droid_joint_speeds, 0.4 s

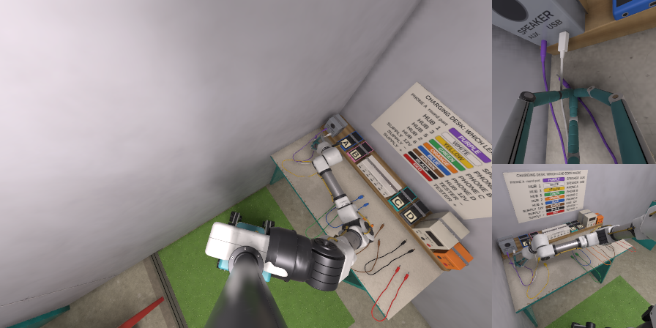R joints 25 40 -44 91 25 -46 -147, 709 -283 12, 66 12 -74, -73 -12 -67, 0, tips 0 -6 200, 4 2 200, -4 1 199. Torso joints 488. Base. Camera 30 5 1142, 35 9 -93, 24 -97 0

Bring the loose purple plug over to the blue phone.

[-0.14, 0.10, 0.07, 0.14, -0.06, 0.01, 0.09, 1.00, 0.000, 0.000, 0.000, 0.000, 0.000, 0.000, 0.000, 0.000, 0.000, 0.000, 0.000, 0.000, 0.000]
